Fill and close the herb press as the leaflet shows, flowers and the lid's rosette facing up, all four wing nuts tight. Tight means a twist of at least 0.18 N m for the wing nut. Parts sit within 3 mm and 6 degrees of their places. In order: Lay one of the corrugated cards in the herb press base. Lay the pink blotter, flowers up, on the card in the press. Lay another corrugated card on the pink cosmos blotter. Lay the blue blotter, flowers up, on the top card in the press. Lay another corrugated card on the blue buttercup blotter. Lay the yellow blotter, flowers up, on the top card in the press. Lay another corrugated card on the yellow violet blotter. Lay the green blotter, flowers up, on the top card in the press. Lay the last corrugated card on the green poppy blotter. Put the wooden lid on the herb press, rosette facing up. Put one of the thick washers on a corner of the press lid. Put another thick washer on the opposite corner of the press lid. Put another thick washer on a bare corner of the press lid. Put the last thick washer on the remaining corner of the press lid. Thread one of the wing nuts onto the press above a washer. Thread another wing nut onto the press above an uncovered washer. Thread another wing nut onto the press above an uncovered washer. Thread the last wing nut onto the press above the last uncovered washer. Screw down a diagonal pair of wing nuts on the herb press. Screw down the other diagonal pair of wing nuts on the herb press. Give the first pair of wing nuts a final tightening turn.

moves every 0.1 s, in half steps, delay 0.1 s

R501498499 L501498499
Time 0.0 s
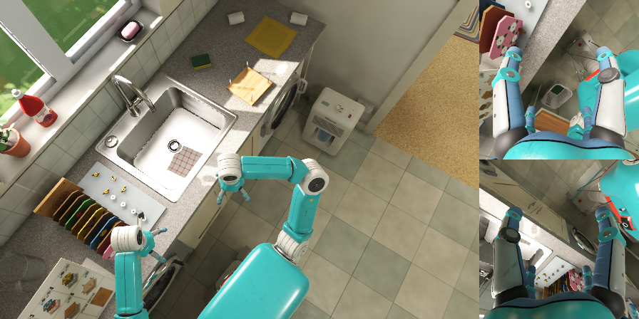C569 R486777333500600499436500423126t500427623i572500623m500572623r428500623e552753335 L416779280500600499564500577126t500573623i573500623m500427623r427500623e426750213

R501494499 L501494499
R501486499e493504518 L501486499e486496500
R503476497e489502531 L501476499e479490502
R503470500e490492527 L501468499e480482500
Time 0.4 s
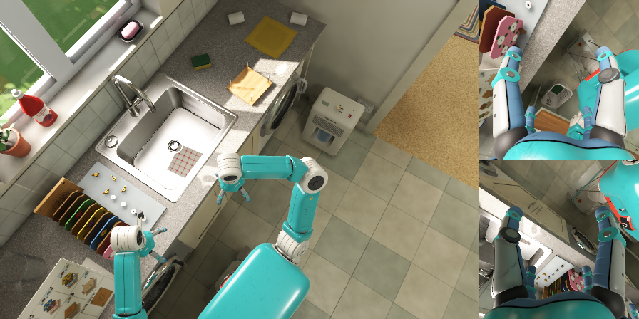C569 R486775332500600499436500423126t500427623i572500623m500572623r428500623e551754336 L416777280500600500564500577126t500573623i573500623m500427623r427500623e425749213

R503460500e490480519 L503460497e484476502
R503450497e492468509 L503450497e487472504
R501444499501500501500e494458497 L501444499e492470509
R501450499e499458496 L500450500e493468507
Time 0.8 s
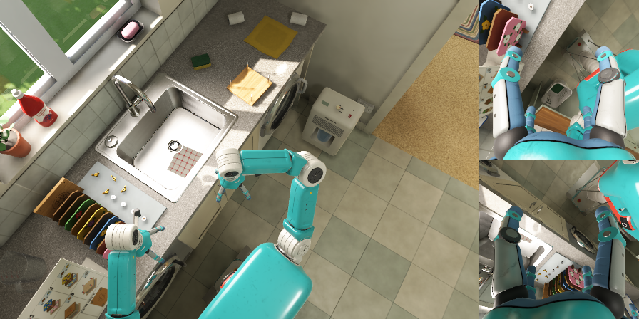C569 R486765332500600499436500423126t500427623i572500623m500572623r428500623e549749340 L417768280500600500564500577126t500573623i573500623m500427623r427500623e421744214

R501454499e501456496 L501454499e494466503
R501456499e500458497 L501456499e494466503
R501456499e500458497 L501456499e494466503
R501458499e500460500 L500458500501500501500e496464501
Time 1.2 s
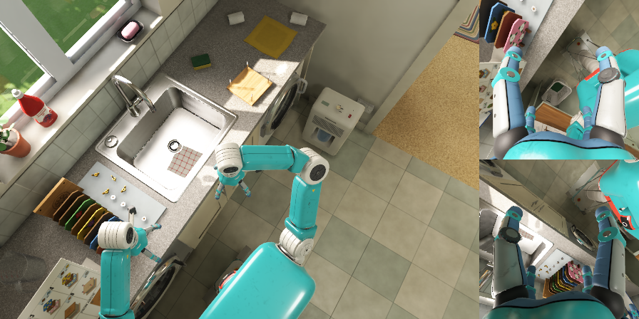C569 R486756332500600500436500423126t500427623i572500623m500572623r428500623e549740339 L417758280500600499564500577126t500573623i573500623m500427623r427500623e420737215

R501458499e499460499 L503458500e496466501
R501458499e499460499 L501458499e496466501
R500460500e499462501 L501460499e494466503
R500458500e500460500 L500458500e496466504
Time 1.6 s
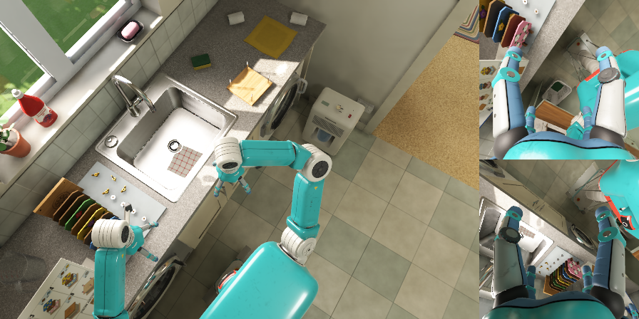C569 R486748332500600500436500423126t500427623i572500623m500572623r428500623e549731339 L417750280500600500564500577126t500573623i573500623m500427623r427500623e419729215

R501456499e501456496 L500454500e497464506
R501458499e500458500 L501458499e497464503
R501456499e500460500 L503458497e497464503
R501460499e499462501 L501460499e494466503
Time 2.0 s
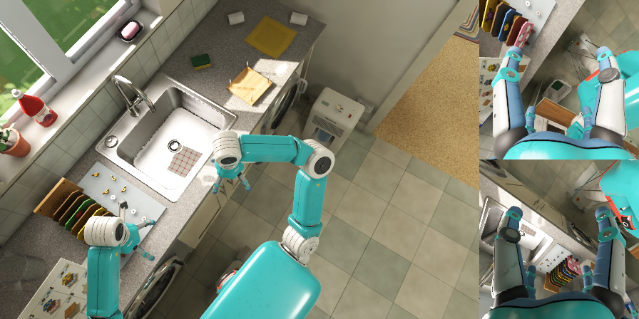C569 R486738332500600500436500423126t500427623i572500623m500572623r428500623e549722339 L417740280500600500564500577126t500573623i573500623m500427623r427500623e419722216

R501460499e499462501 L500460500e496466504
R500460500e500462500 L500460500e496466504
R501458499e500460497 L501458499e499466504
R501460499e500462500 L501460499e499466501
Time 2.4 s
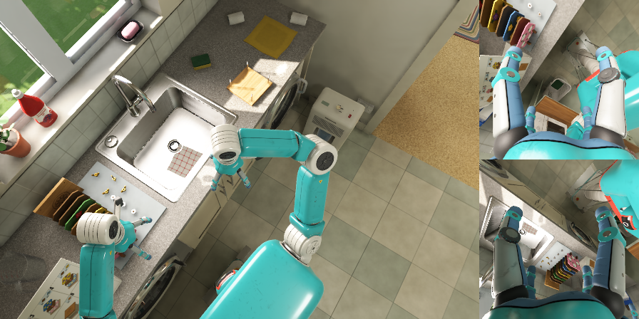C569 R486730333500600500436500423126t500427623i572500623m500572623r428500623e548713339 L416732280500600500564500577126t500573623i573500623m500427623r427500623e418714217

R501460499e499462501 L501460499e499464501
R501460499499500499500e500462500 L501460499e500462500
R501458499e500460500 L501458499499500499500e501460501
R501462499e503460503 L501462499e496460499
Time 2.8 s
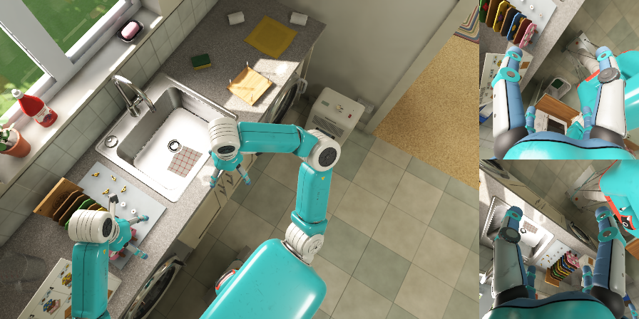C569 R486721332501600499436500423126t500427623i572500623m500572623r428500623e548705339 L416723280500600500564500577126t500573623i573500623m500427623r427500623e418706217

R501472499e506466506 L501472499e490466496
R503484500e504480504 L501482499e493480496
hold
R500496500
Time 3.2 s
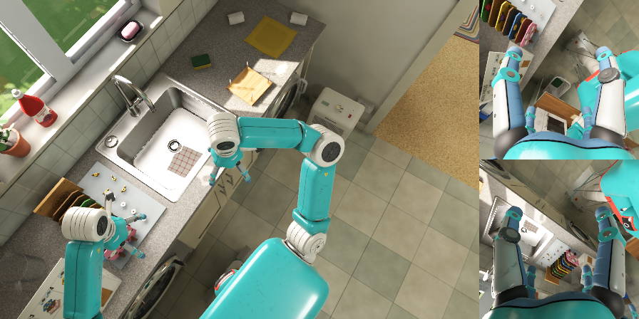C569 R486717332501600499436500423126t500427623i572500623m500572623r428500623e549698339 L416719280500600499564500577126t500573623i573500623m500427623r427500623e417699217

hold
L501496499
hold
E498503
E483520
